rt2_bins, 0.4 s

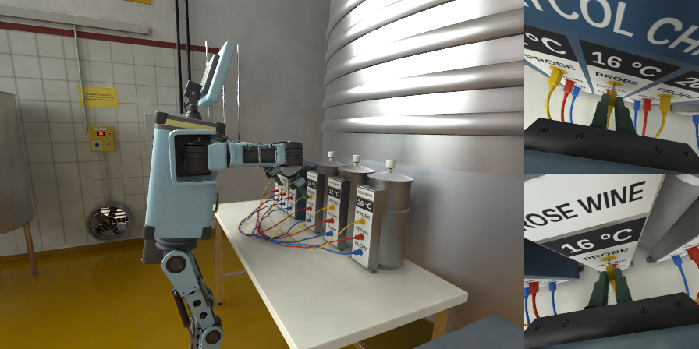R 582 10 199, 56 0 -83, -1 -100 0, 13. L 581 329 200, 58 1 -82, 2 -100 0, 13. Base. Camera -92 -1095 546, 35 92 -18, 93 -36 1

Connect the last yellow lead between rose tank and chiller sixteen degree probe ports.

0 136 128 127 128 128 128 255 135 128 128 128 129 128 255 128 128 128
